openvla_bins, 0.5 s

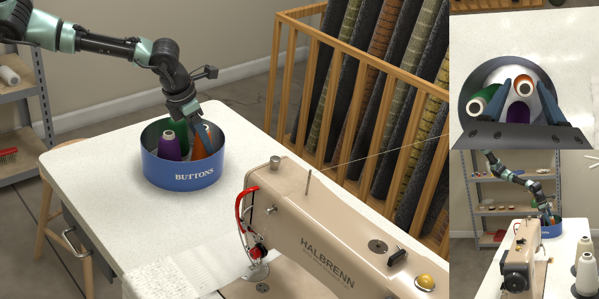R -49 -19 1224, 29 68 67, 44 52 -73, 54. Camera 758, 5 -82 -56

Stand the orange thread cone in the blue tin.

126 94 103 128 128 128 210
